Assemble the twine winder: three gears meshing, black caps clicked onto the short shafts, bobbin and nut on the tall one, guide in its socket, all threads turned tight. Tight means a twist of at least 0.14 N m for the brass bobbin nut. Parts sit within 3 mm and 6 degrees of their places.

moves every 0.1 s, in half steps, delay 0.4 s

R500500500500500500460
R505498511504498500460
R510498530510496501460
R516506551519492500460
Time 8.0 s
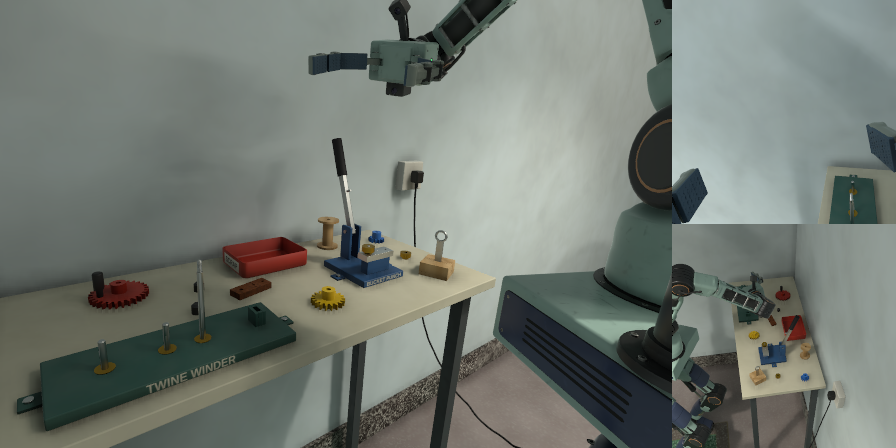C516 R507484389447520418415491552138e590424387

R525520572526490500460
R527530582531488499460
R527536582532486498460
R526540576535486499467
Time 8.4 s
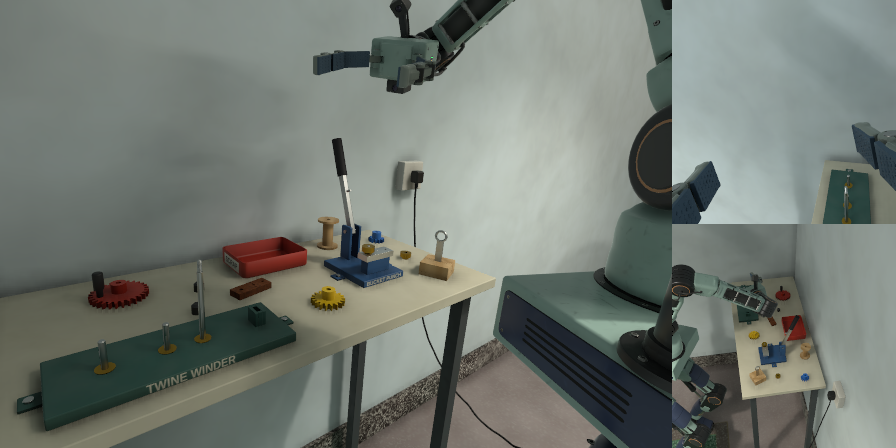C516 R510484395450527418414487548107e590425389

R524540575535488499500
R523540573533488500500
R521540570535486499500
R520542568535486499500
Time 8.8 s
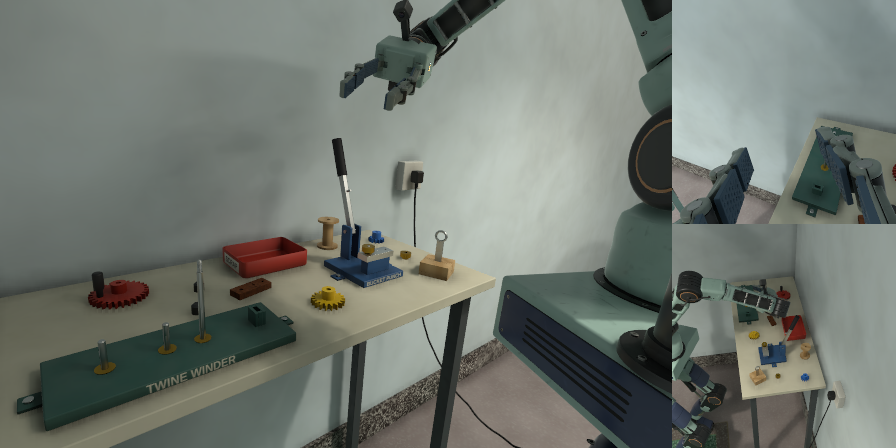C516 R516492412458547422409478535049e589430397

R519540566535488499500
R518540569535488499500
R516540566535486499500
R516542566535486499500
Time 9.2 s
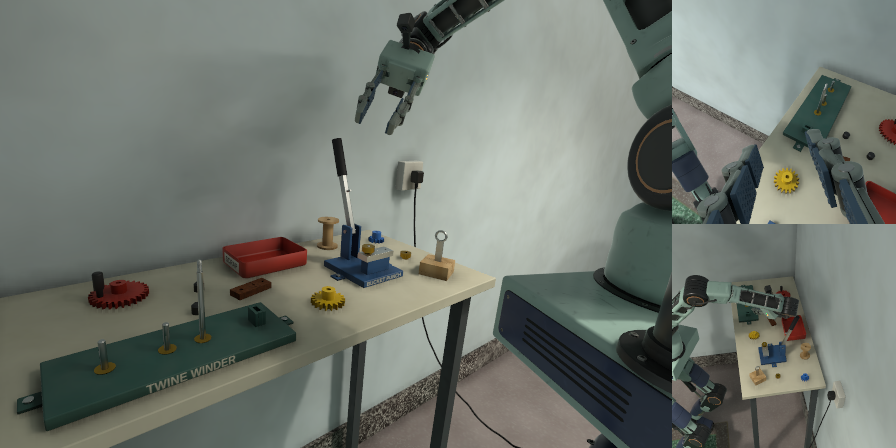C516 R521501428466565432406471519045e587433402

R516542566535488499500
R516540566535488499500
R515540564535488499500
R515542567535486499500
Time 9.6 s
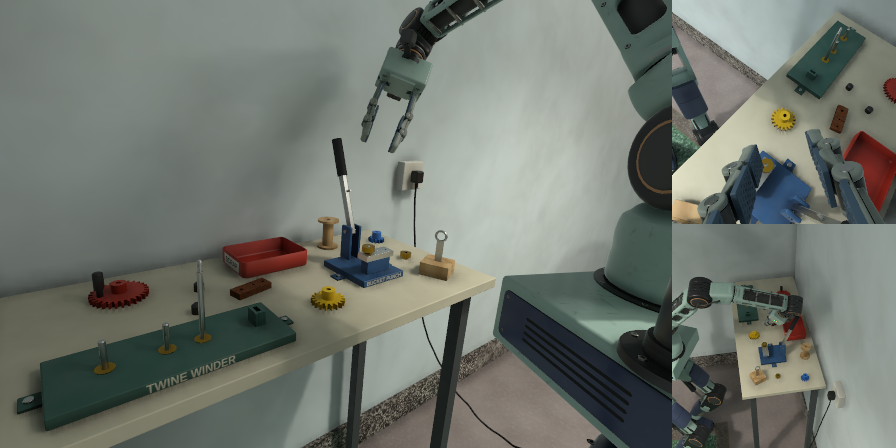C516 R525509442473581448405470502045e586435404

R514542565535486499500
R511544564535488499500
R511546564535488499500
R512548566535488499500
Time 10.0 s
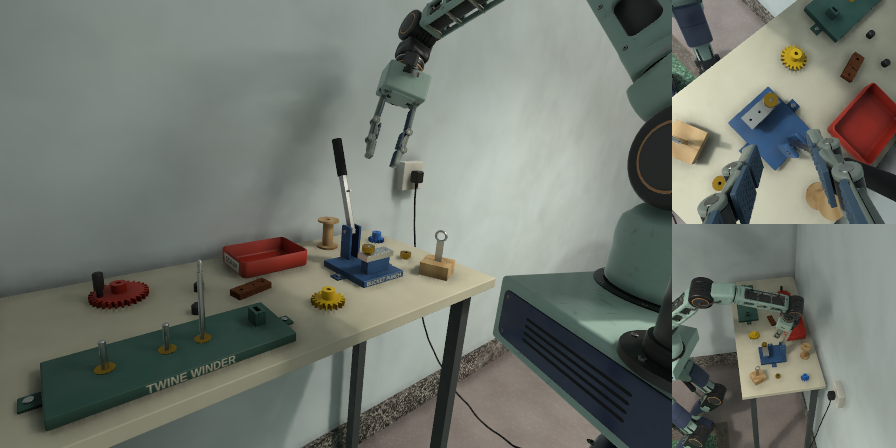C516 R529518457478592467405472485045e585436404

R510550567535488499500
R509556566536488500500
R508562564536488500500
R506568558535488499500
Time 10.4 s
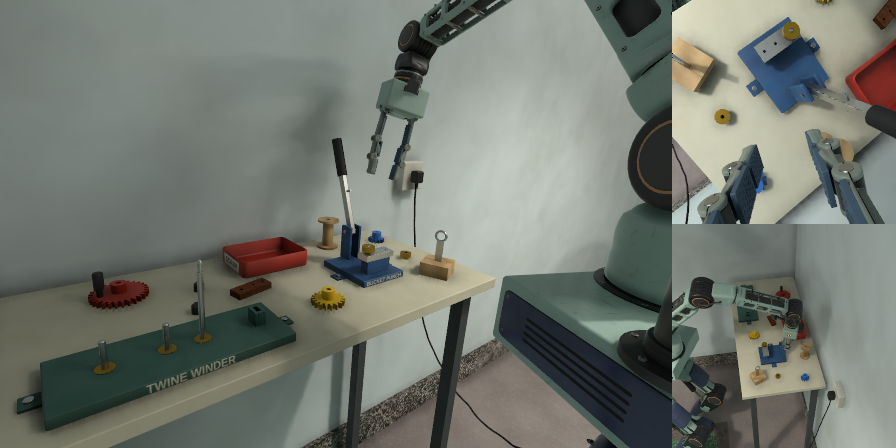C516 R531529471481598489407479469045e585436404

R503578553535486499500
R502582539533488500500
R502580525529490500500
R499556510519494500500
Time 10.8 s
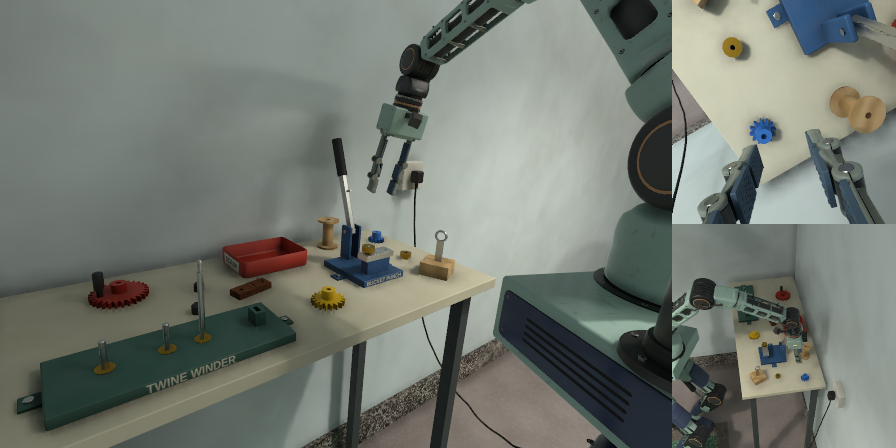C516 R533542485482598513411489456045e584437406

R499524503
hold
hold
R499506498
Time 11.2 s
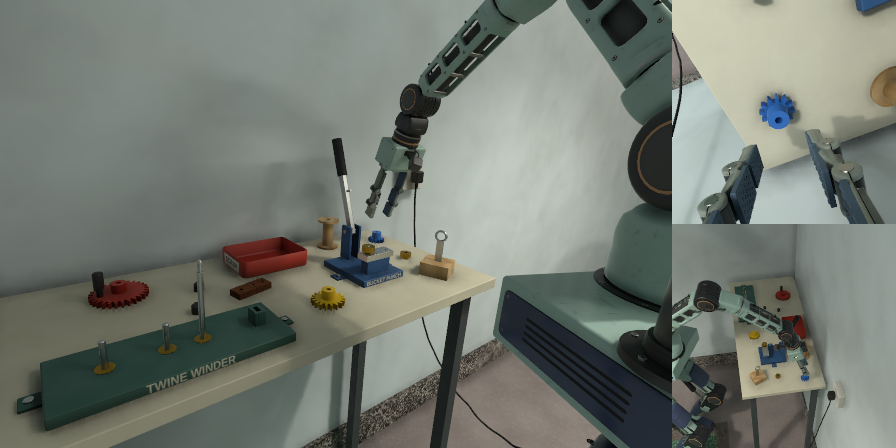C516 R533558491481593530415499447045e582440409

R499524498
R499544498
R499552498
R500544500
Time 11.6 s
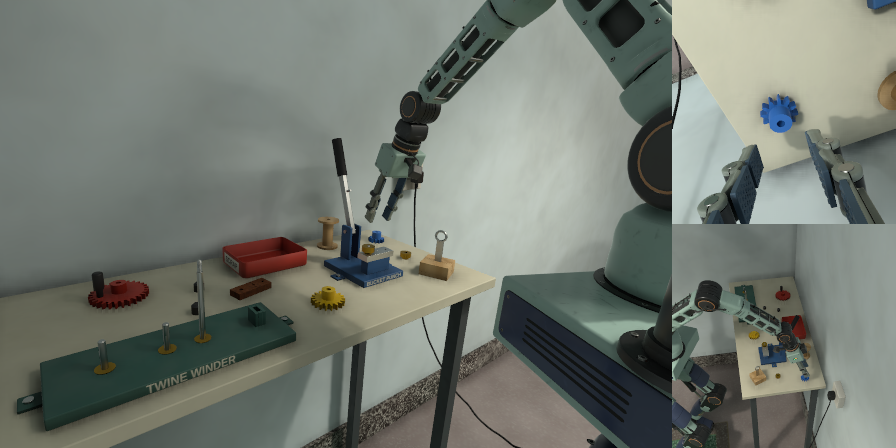C516 R533558491481593531415500447045e582440409

R502526499
R500508500
hold
R500500500500500500471
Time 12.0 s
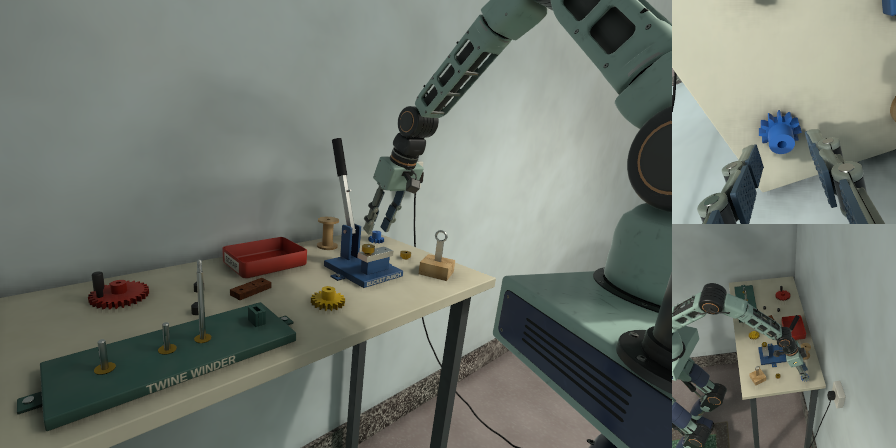C516 R533568491481593530415500447045e580445412

hold
hold
hold
hold
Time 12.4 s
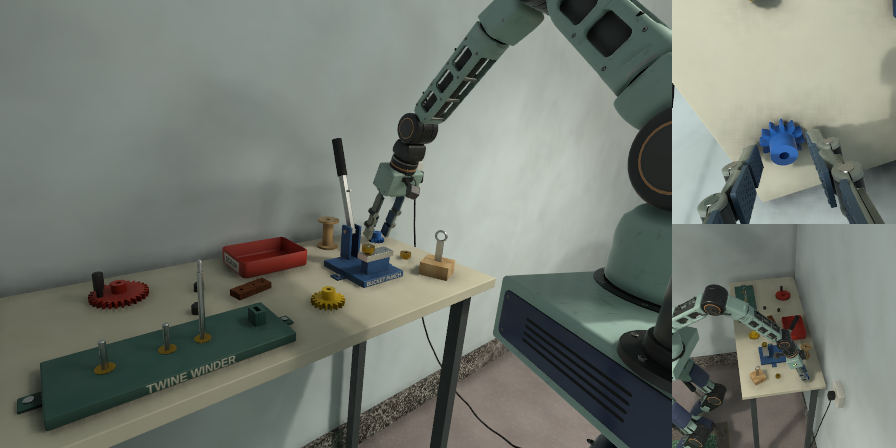C516 R533569491481593531415500447044e580445413

hold
hold
R500500500500500500490
hold
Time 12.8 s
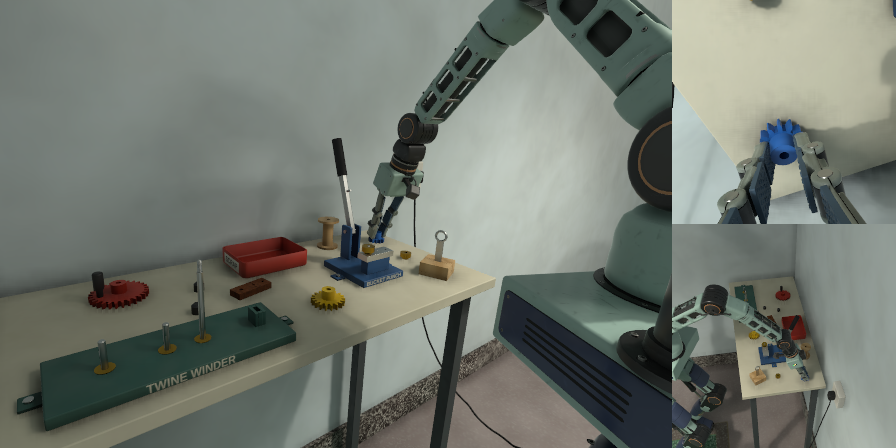C516 R533569491481593531415500447022e580445413

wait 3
R502472492500498500500e516482487
R505444478500494500500e526464471
R511430450500490500500e531446452
R509436422500488500500e534438438
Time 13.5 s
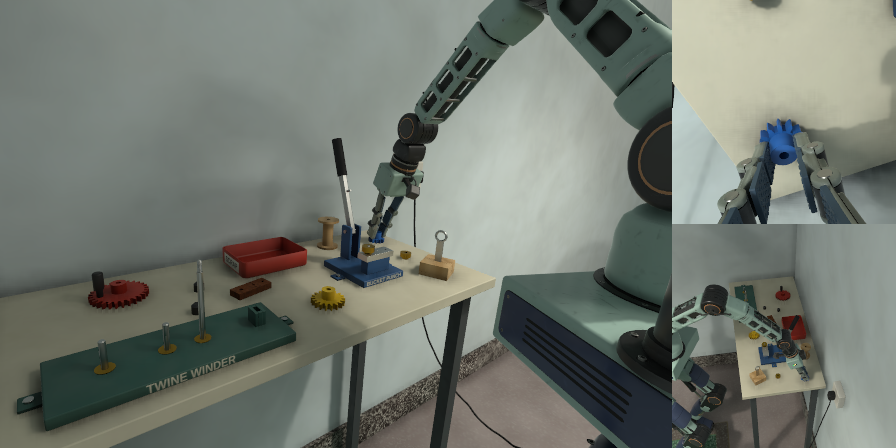C516 R533569491481593531415500447022e580445413

R505446404500486500500
R499456396499484498500
R488466393497484499500
R480470392497484499500
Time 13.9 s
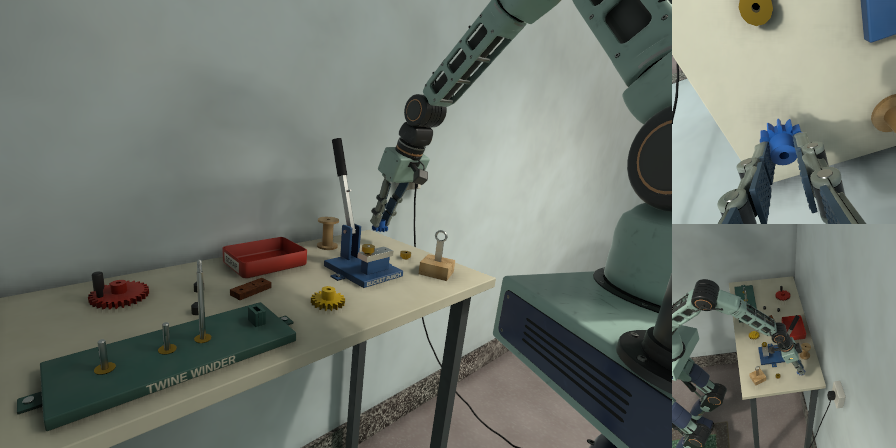C516 R535556481478593530418500442022e586435403

R472476394497484499500
R465478394497482499500
R456482395498482501500
R450482397498482501500
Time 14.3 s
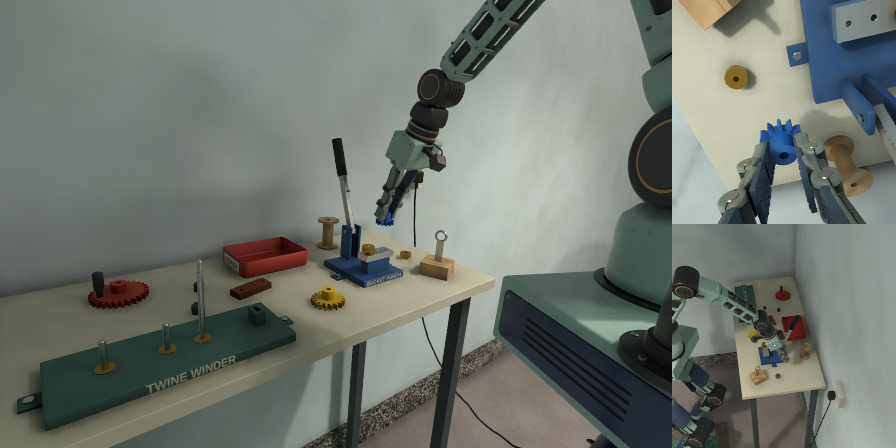C516 R533548458476593528426500433022e589424387

R445484400497482499500
R440484403497482499500
R435484406498482501500
R434486409498482501500
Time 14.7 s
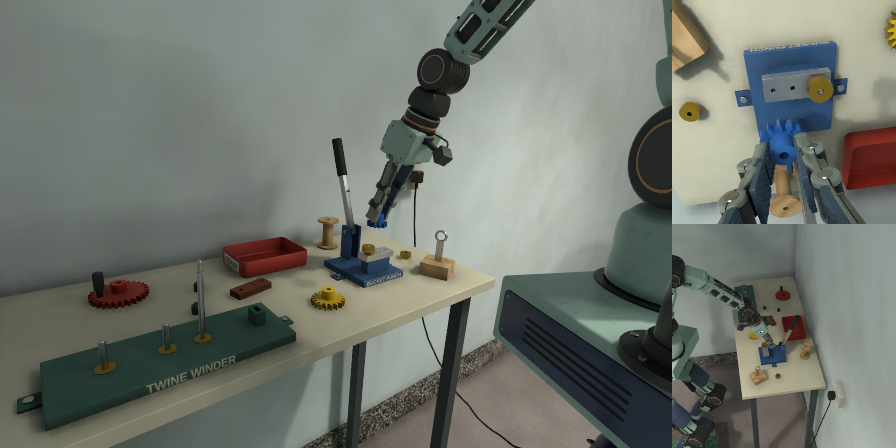C516 R524543436472593524435500424022e588418373

R430488410498482501500
R429488412500482500500
R426486415500482500500
R424486416498482501500
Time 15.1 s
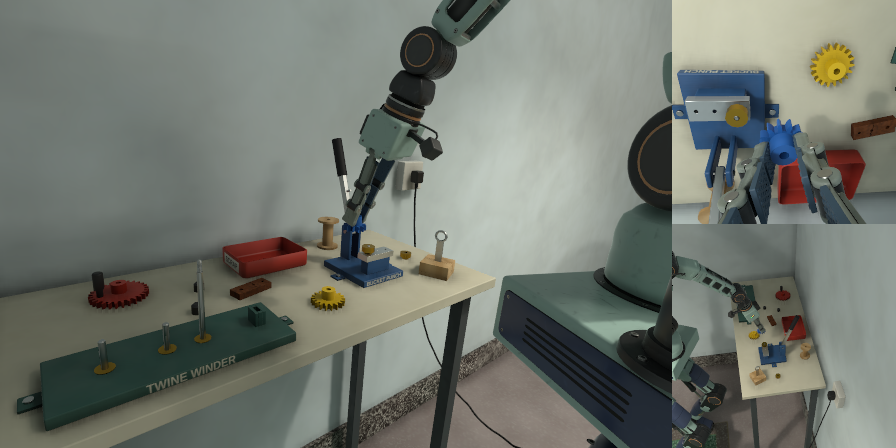C516 R510540415470593520445500416022e585416365

R423488419498482501500
R422488420498484501500
R421488418498484501500
R421488418498484501500
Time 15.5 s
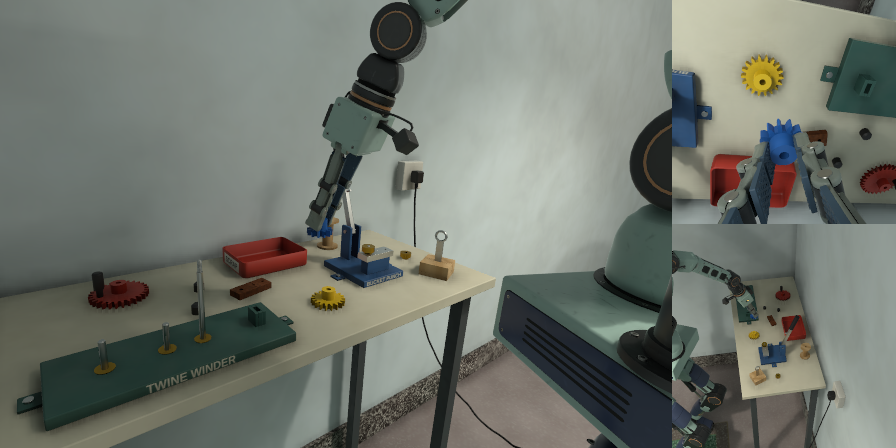C516 R494537397468593516457501410022e581416363

R419490419498484501500
R424492423498486501500
R439498435499490503500
R457504452499492503500
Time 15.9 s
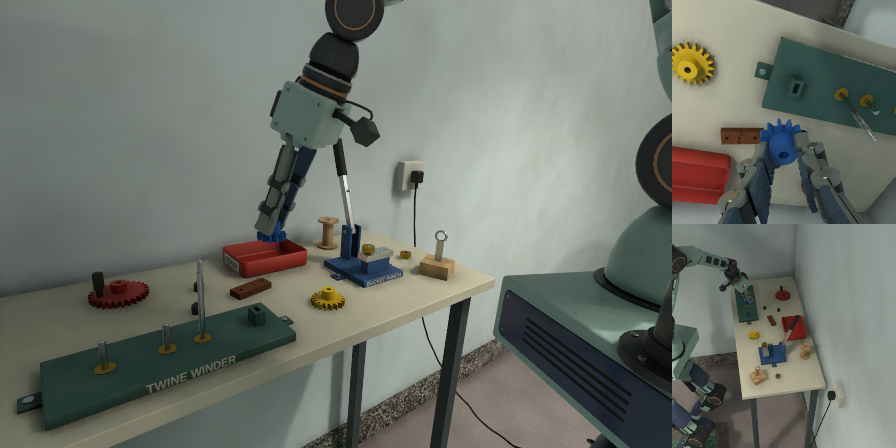C516 R477534380466593512468500405022e572419365

R476506475
hold
hold
hold
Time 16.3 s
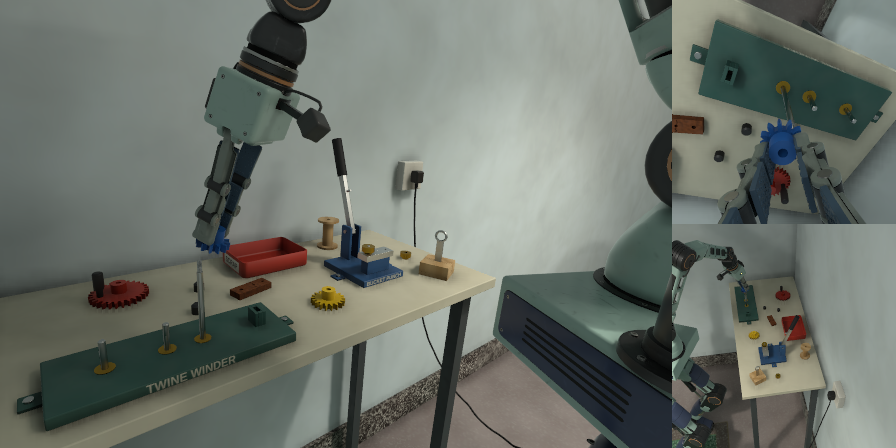C516 R463534366465593509475500403022e562422366

hold
hold
R498500501498500494500
R495502503495500482500
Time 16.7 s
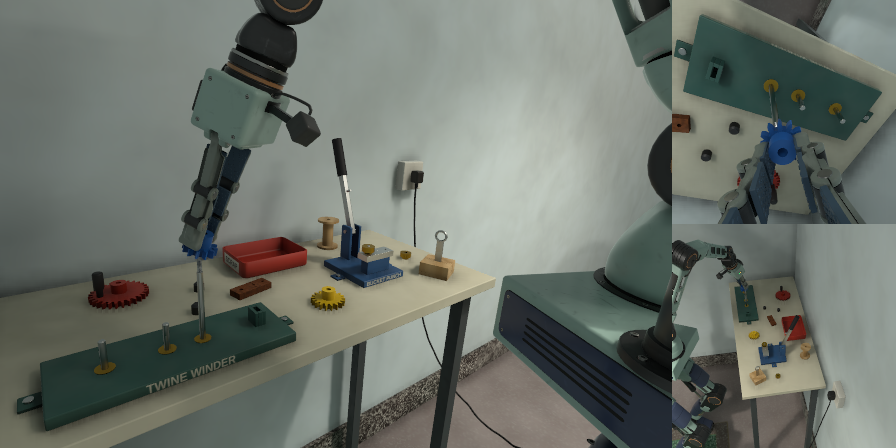C516 R462534365464593508476499403022e561423366

R493504504492500472500
R492506505492500469500
R492506503493500474500e450540533
R495508503494502476500
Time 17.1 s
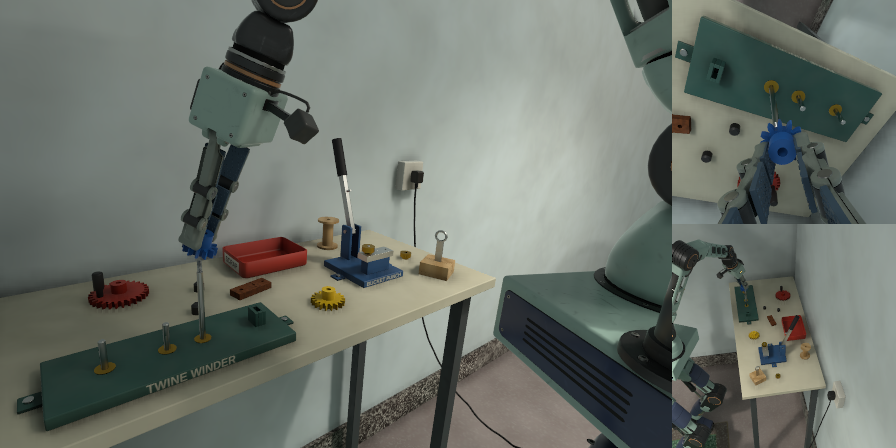C516 R461534365470595507476499403022e558424369

R496510505495502482500
R498512501
R500512500
R500510500
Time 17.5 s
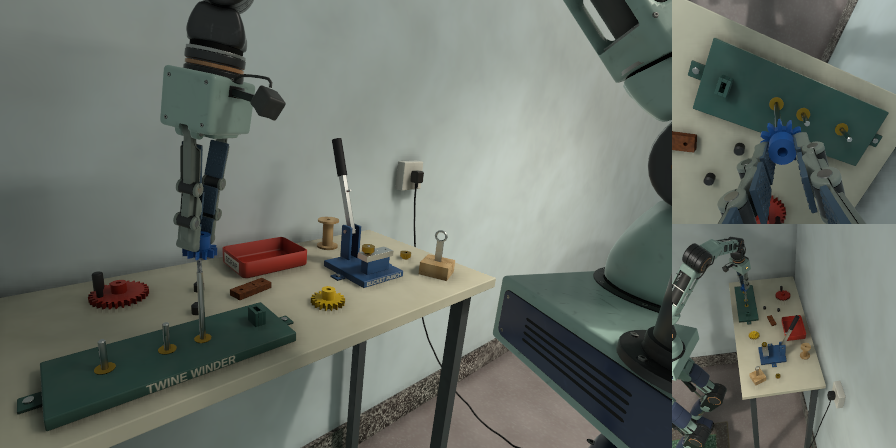C516 R460535367490600501475498403022e547433375

R500510500
R500514500
R498500501
hold
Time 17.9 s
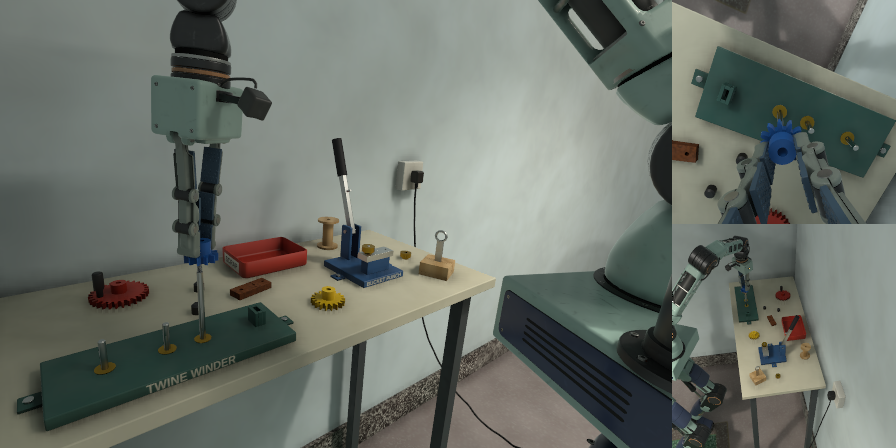C516 R460537367494600500475498403022e545435376

R500500500
R502500499
hold
hold
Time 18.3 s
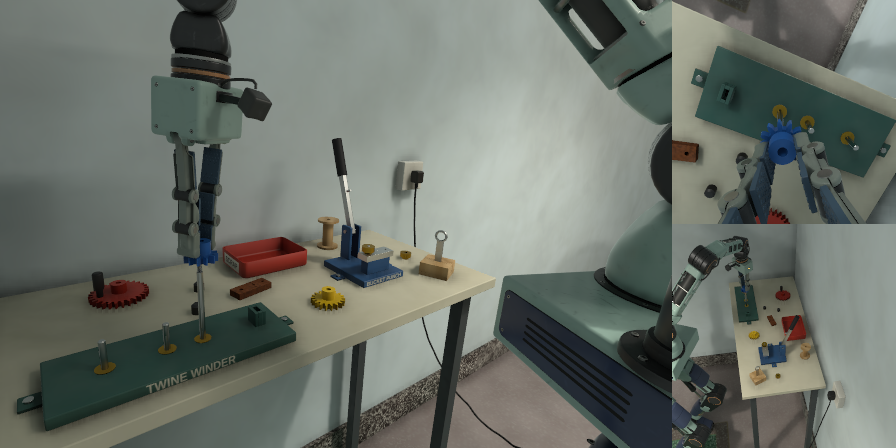C516 R459537367494600500475498403022e545435376

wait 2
R500502500
R500506500
R500510500
R500514500499500498500
R500520500
R498502501500500500500
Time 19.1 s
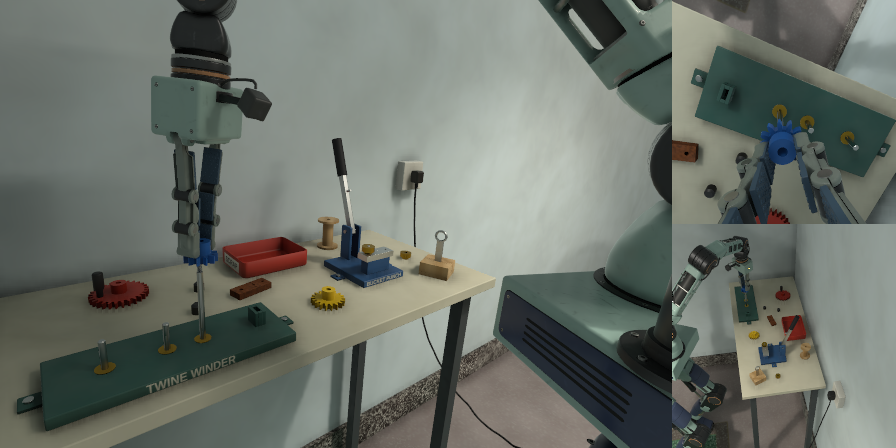C516 R460537367494600500475498403022e545435376

R498500501500500500500
hold
hold
hold
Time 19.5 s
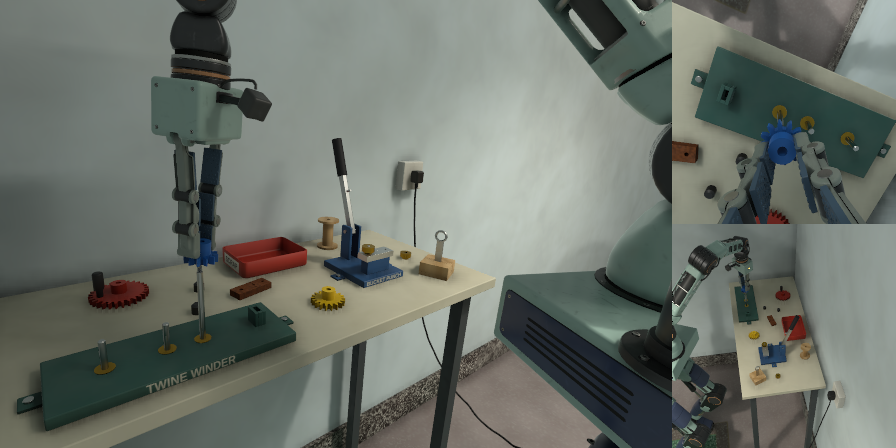C516 R460538367494600500475498403022e545435376

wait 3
R500496500
R500492500499500498500
R500490500
R500496500499500498500
R500504500
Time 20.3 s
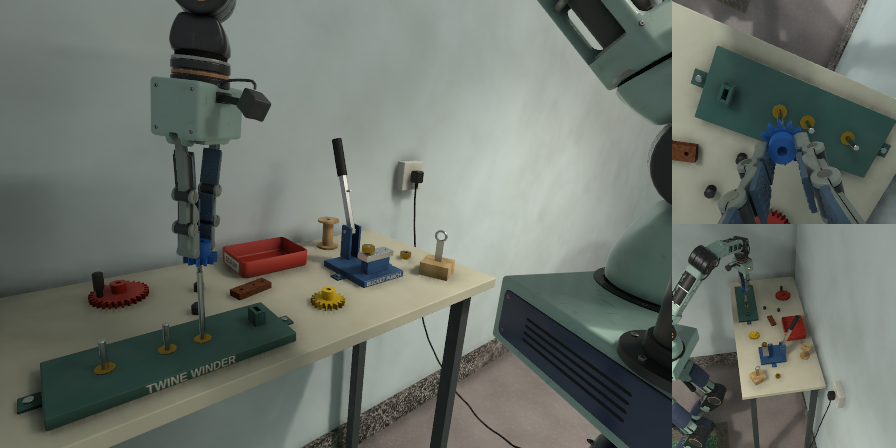C516 R460538367494600500475498403022e545435376

R500510500
R500510500
R500510500
R500510500
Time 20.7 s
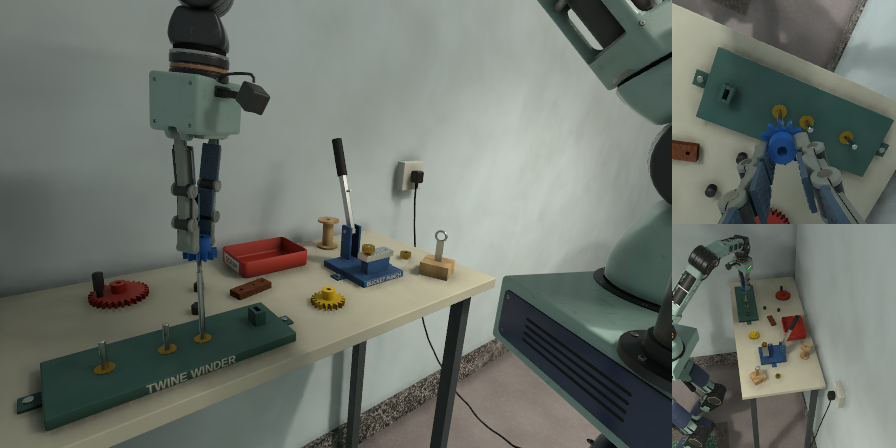C516 R460536367495600499475498403022e544435376

R500514500
R498502501
hold
R500502500
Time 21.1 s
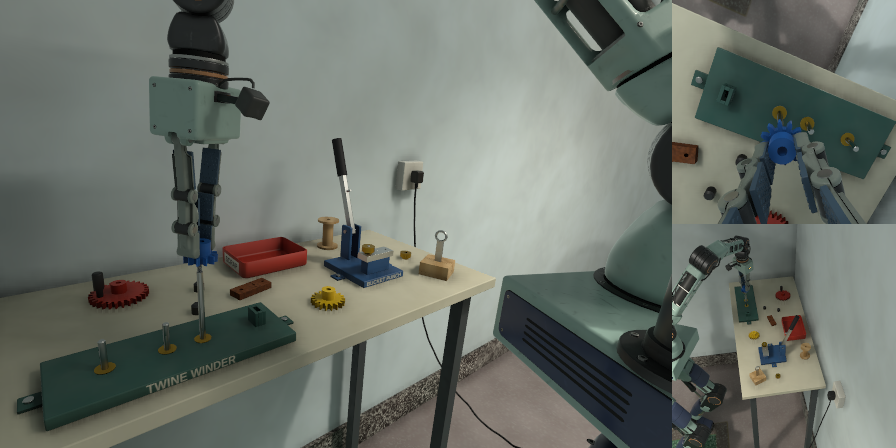C516 R460538367495600499475498403022e544436377

hold
R502498499
hold
hold
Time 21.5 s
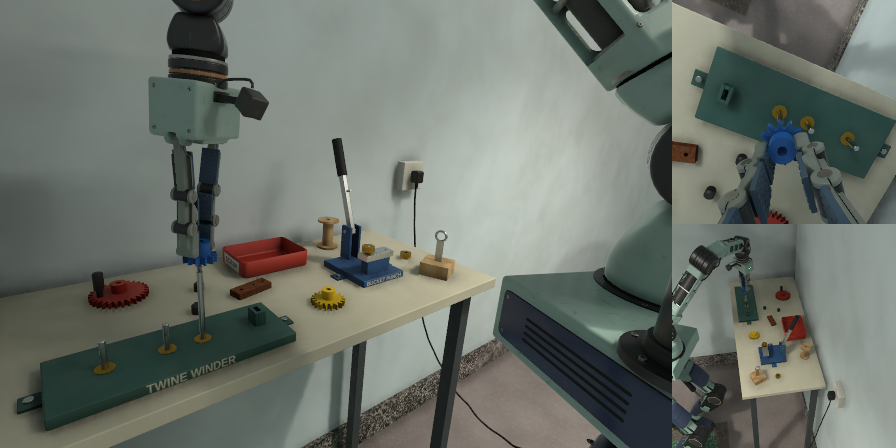C516 R459538367495600499475498403022e544436377

R502500499499500498500
hold
R502504499
R502508499499498498500
R502512499
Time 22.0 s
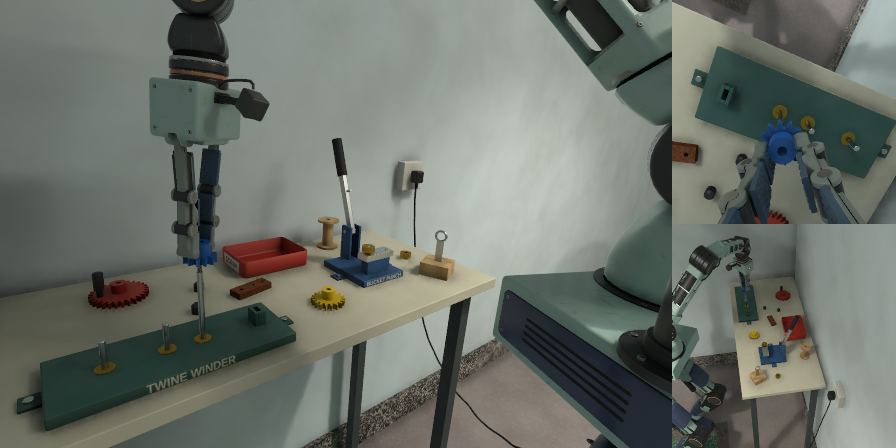C516 R459538367495600499475498403022e544436377

R502512499
R502510499
R502510499
R502512499
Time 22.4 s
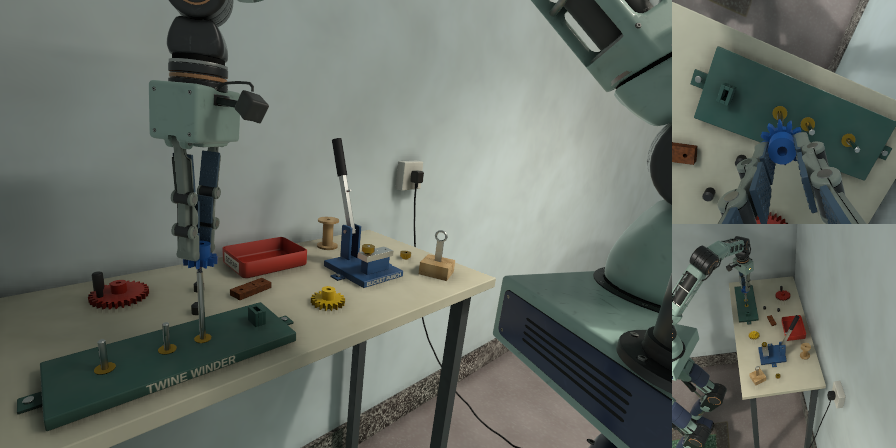C516 R459539367496600499475498403022e543437377

R502512499
hold
hold
R503530501
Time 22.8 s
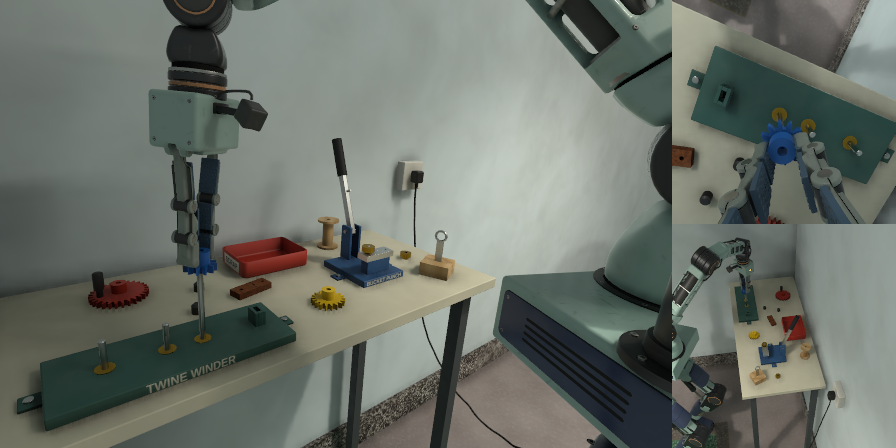C516 R459541367496600498475497403022e542437377

R503556501
R503584501
R503612501500500496500
R491508501500500500500
hold
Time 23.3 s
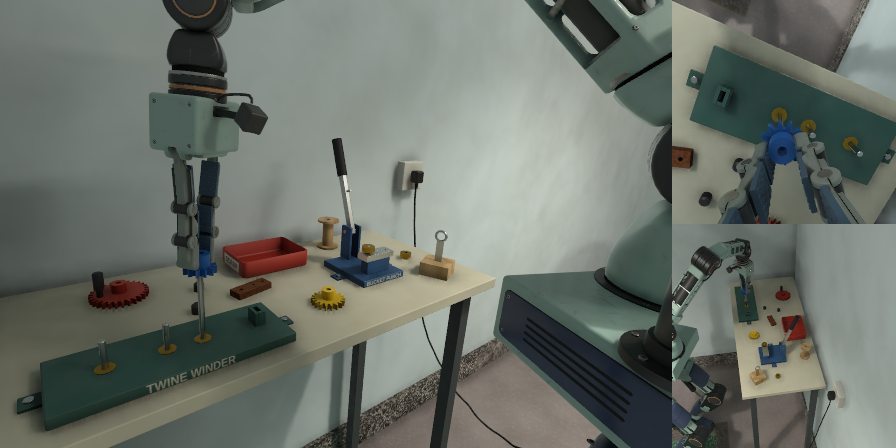C516 R459541367495600499475498403022e542438377

hold
R497508499
hold
R497506499
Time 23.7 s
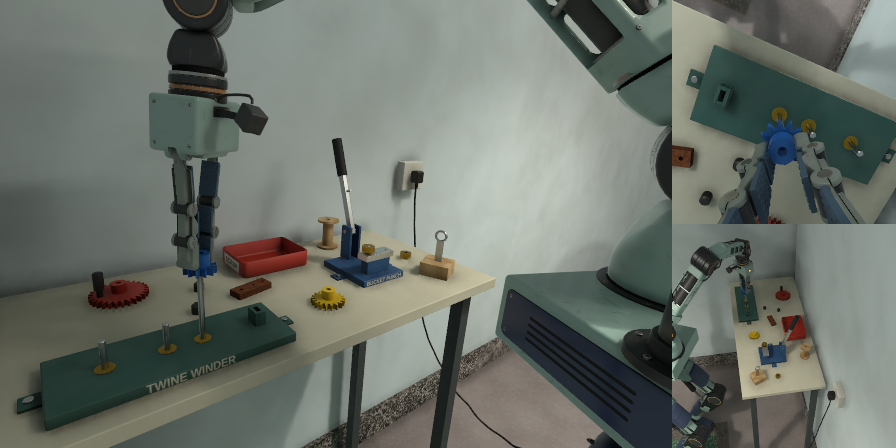C516 R458541367496600499475498403022e542438377

hold
R498510501
R498516501500500500500
R498520501
R498524501
R498502501
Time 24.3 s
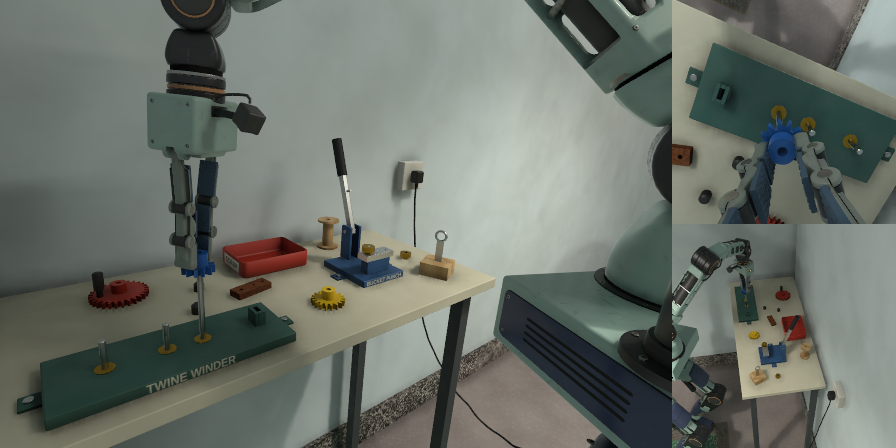C516 R458541367495600499475498403022e542438377

hold
hold
hold
hold
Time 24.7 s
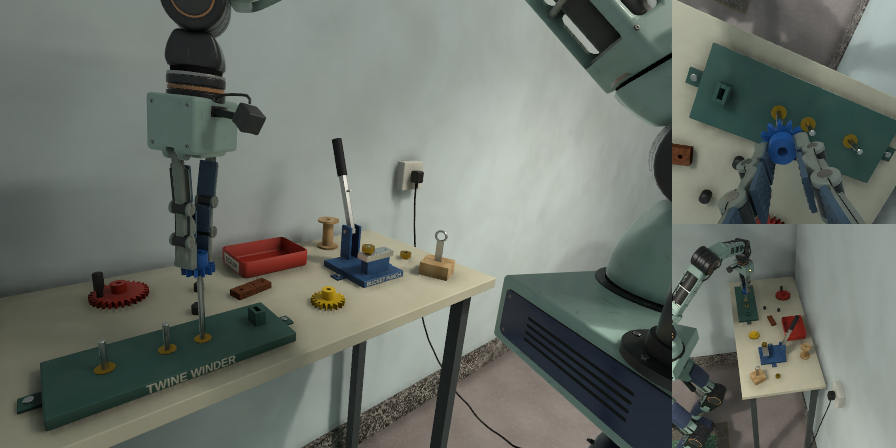C516 R458541367495600499475498403022e542438377

hold
R499504498
R500508500
R500514500
